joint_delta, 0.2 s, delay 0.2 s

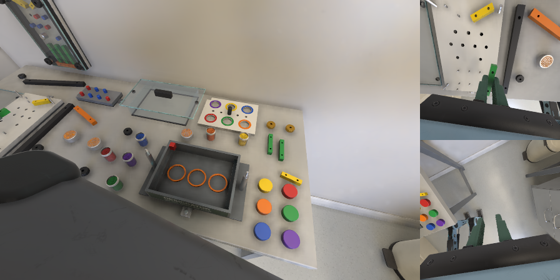R joints 134 80 -78 128 106 -107 51, 373 -366 182, 0 0 -100, 0 -100 0, 26. L joints 141 110 -95 89 -96 101 -20, 273 709 92, 0 -1 -100, 2 -100 1, 11. Torso joints 318. Base. Camera 209 30 430, 55 24 -80, 40 -91 0

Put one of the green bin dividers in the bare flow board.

R503499502499502497501500 L478485506322477466406496 T498
